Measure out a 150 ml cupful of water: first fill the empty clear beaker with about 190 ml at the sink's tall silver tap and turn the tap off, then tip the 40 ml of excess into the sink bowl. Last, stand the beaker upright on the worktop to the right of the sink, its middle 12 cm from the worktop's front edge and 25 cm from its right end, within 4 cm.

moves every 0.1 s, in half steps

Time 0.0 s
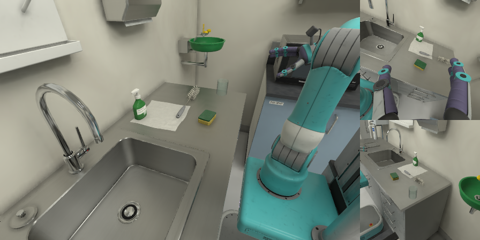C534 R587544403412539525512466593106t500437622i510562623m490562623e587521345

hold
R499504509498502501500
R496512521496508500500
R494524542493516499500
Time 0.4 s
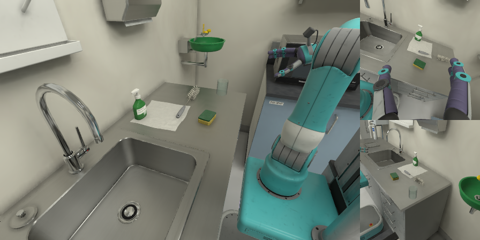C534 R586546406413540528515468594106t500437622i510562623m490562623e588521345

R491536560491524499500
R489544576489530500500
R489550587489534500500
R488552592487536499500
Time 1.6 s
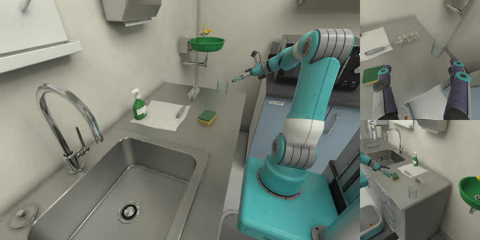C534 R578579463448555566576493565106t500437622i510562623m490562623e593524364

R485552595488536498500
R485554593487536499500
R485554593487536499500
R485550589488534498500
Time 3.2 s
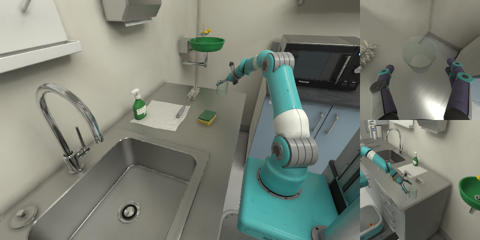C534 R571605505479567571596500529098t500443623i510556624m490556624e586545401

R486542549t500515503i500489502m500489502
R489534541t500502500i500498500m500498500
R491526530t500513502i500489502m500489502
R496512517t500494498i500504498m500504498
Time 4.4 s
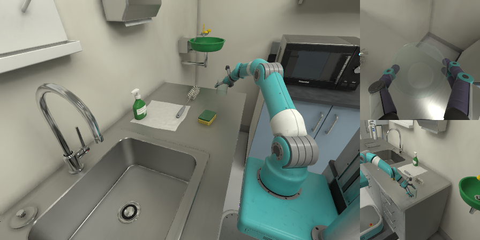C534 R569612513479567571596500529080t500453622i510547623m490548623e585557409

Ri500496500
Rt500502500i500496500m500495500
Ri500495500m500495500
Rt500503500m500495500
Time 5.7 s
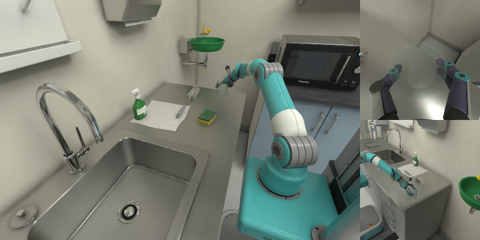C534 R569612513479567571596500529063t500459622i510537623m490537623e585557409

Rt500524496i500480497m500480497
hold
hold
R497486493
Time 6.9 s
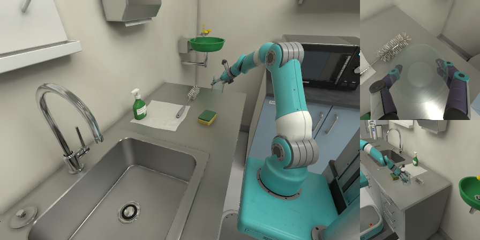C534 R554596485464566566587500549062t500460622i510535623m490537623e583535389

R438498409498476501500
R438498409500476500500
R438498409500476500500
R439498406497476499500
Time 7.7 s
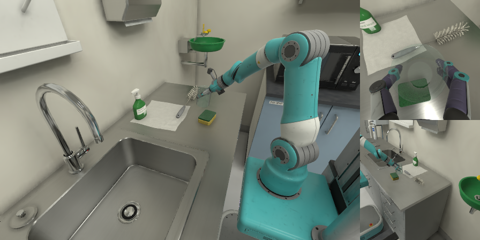C534 R529595448445566551568500574062t500460622i510535623m490537623e581524366

R438502409500474500500
R438502409500474500500
R438504409498472501500
R438506409498472501500
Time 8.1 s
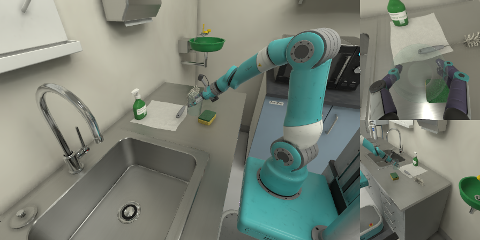C534 R515596426436566538551500586062t500460622i510535623m490537623e581523358

R438506409498472501500
R437506407498470501500
R438506409500470500500
R438508409500470500500
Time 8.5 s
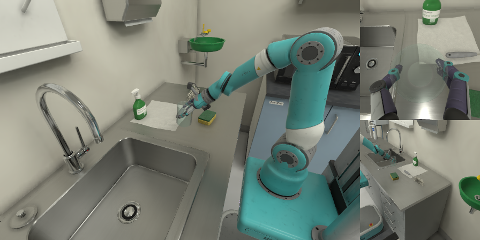C534 R502597406429566524532499595062t500460622i510535623m490537623e580522354

R438508409498470501500
R438508409498468501500
R436510410498468501500
R436510410500470500500
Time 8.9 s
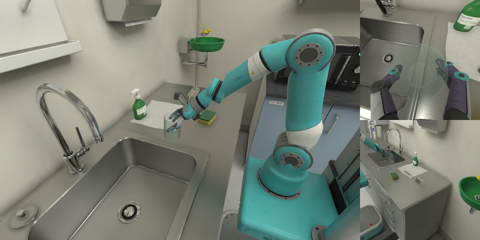C534 R488599387426567508511500599062t500460622i510535623m490537623e577523354

R436510410500470500500
R436512410498470501500
R435518412498470501500
R433530417498472501500
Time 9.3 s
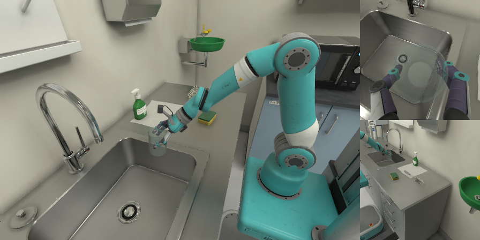C534 R475602367426567492489500599062t500460622i510535623m490537623e568524354

R433540422498474501500
R434550430500478500500
R435560438500482500500
R436570445498484501500
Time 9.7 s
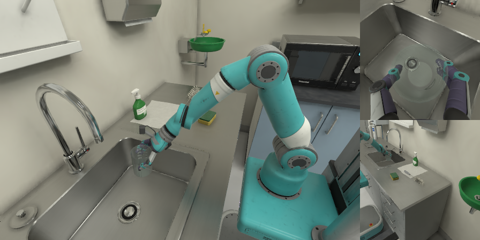C534 R461614353428567481475500597062t500460622i510535623m490537623e553531354

R436574451499486503500
R440578456501488502500
R446580460500490500500
R456582466500492500500
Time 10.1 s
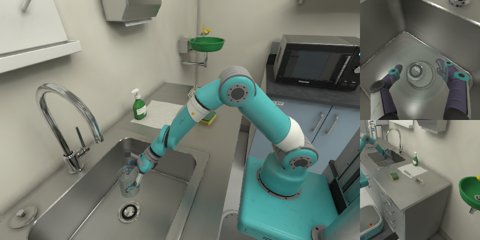C534 R449630343430567476467500594062t500460622i510535623m490537623e536543352

R463584474498494501500
R472582479
R479576485501498502500
R485560491
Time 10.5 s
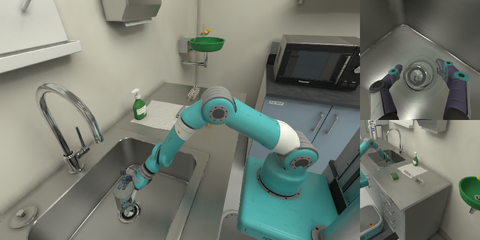C534 R444645340430567474465500594062t500460622i510535623m490537623e525557351

R491542495
R497522497
hold
hold
hold
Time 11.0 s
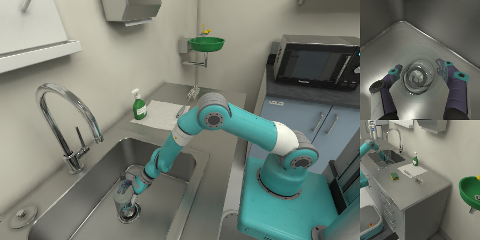C534 R443651339430566474465500594062t500460622i510535623m490537623e523561351

R500502500
R500506500
R500508500
R500510500
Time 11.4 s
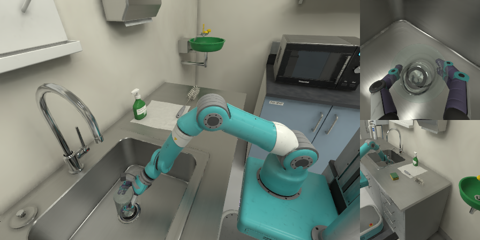C534 R443652339430566474465500593062t500460622i510535623m490537623e522562351

R500510500
R500510500
R500508500
R500510500
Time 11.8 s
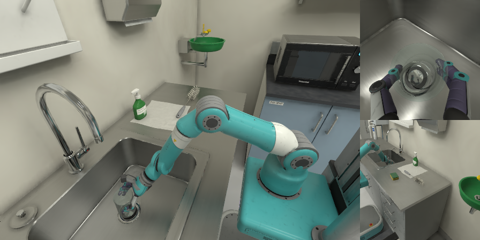C534 R443654339430566474465499594062t500460622i510535623m490537623e522564351

R500512500
R500500500
hold
R500500500
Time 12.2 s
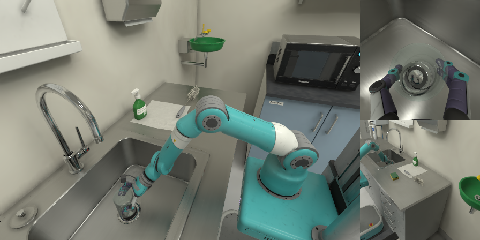C534 R443654339430567474465499593062t500460622i510535623m490537623e522564351

hold
hold
hold
R501500502t500519498i500486498m500483498
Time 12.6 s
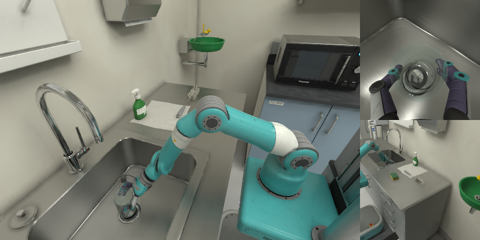C534 R443654339430567474465499594062t500460622i510535623m490537623e522564351

Rt500507500i500495500m500494500
R500498500t500499500i500501500m500501500
R500498500t500498500i500502500m500502500
R500496500t500497500i500503500m500503500
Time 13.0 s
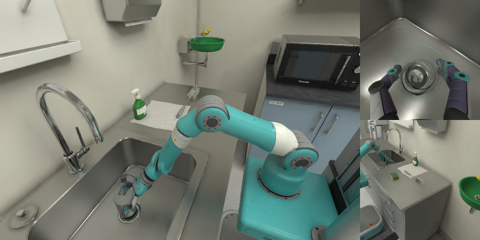C534 R443654339430567474465500594066t500457622i510537623m490539623e522563351

R503494501t500497500i500504500m500504500
R508486503t500490500i500513500m500511500
R513474505t500492500
R524450512m500508500
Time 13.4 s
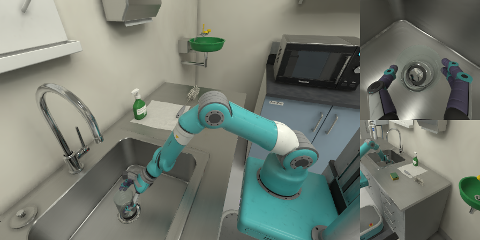C534 R445650340430566474465500594085t500449622i510548624m490548623e523560351

R534430520500502500500
R532422541501506502500
R523424560503510503500
R511432578504516505500
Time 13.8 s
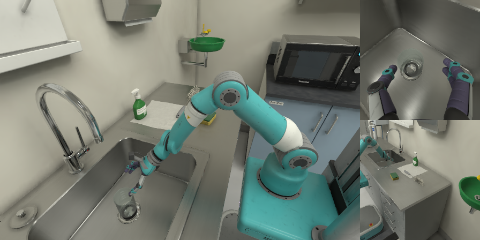C534 R451633350427565479470497595088t500448622i510550623m490551623e533547354

R501440591505520507500
R496444595506522508500
R494446596508522508500
R496450588508520508500
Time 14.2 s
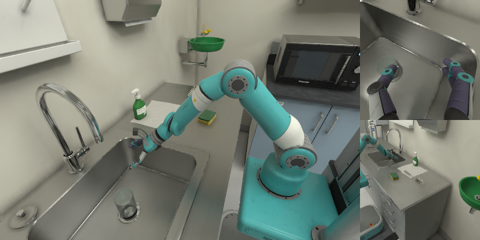C534 R450621371421562493485492599088t500448622i510550623m490551623e540541360

R496454578505518507500
R496464558504514505500
R499478539503510503500
R498490520
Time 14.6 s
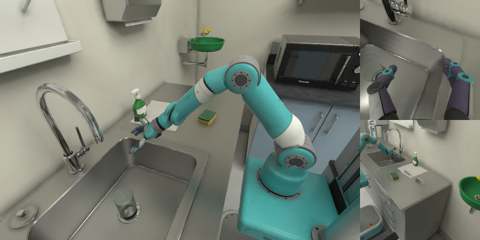C534 R450615382419559502495489599088t500448622i510550623m490551623e543539363

R499496507
hold
hold
R489492494500500504500t500507500i500497500m500496500
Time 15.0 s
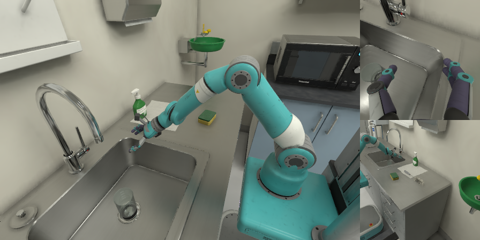C534 R450614382419559502495489599088t500448622i510550623m490551623e543539363

R476482490499500509500t500515500i500489500m500488500
R462470488496500512500t500513500i500489500m500488500
R453462485494502516500i500489500m500488500
R447460483494502516500t500503500i500489500m500488500
